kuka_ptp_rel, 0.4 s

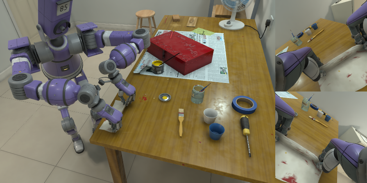R joints 133 9 -97 69 88 -52 19, 637 104 22, -8 -1 -100, 71 70 -6, 0, tips 15 30 124, 21 45 124, 4 45 124, -12 47 122. L joints 137 54 -100 123 60 -96 115, 523 217 23, -2 -7 -100, -71 -70 6, 0, tips 16 -32 123, 21 -45 124, 4 -44 124, -12 -47 121. Torso joints 213. Camera 1293 -64 767, -71 32 -63, 46 89 -6

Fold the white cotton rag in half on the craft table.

R: PTP_REL {A1 -0.57, A2 -0.12, A3 0.11, A4 -0.22, A5 -1.52, A6 2.30, A7 0.53}
L: PTP_REL {A1 -0.35, A2 -0.03, A3 -0.74, A4 0.21, A5 -3.18, A6 -0.44, A7 0.60}
